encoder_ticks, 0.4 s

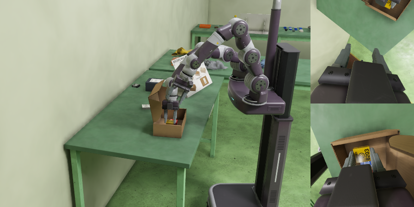R joints -30 61 3 70 12 40 -59, 516 105 85, 3 17 -98, 98 -19 0, 43. L joints 9 21 -5 119 8 21 -104, 504 249 281, 43 2 -90, -90 -3 -43, 63. Torso joints 733. Base. Camera 603 1980 965, 0 -93 -38, -100 0 0
1712,2746,2079,2850,2190,2498,1381,43,2151,2287,1986,3399,2143,2282,861,63,733,0,0,2048

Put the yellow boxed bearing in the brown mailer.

1711,2820,2100,2807,2206,2446,1362,40,2151,2287,1987,3400,2144,2281,860,63,733,0,0,2048
